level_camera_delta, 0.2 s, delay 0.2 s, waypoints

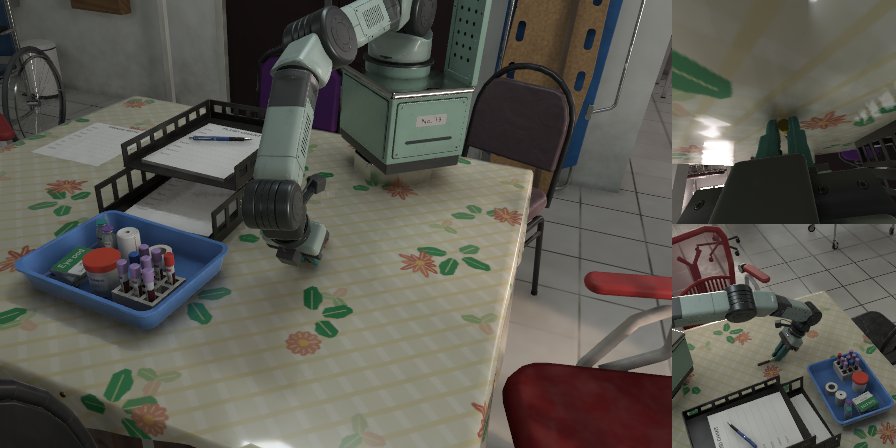R -20 548 835, 23 76 60, -93 0 36, 13. Camera 1316, 2 50 87, 100 -5 0

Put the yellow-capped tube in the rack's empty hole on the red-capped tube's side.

R496487498500500500487
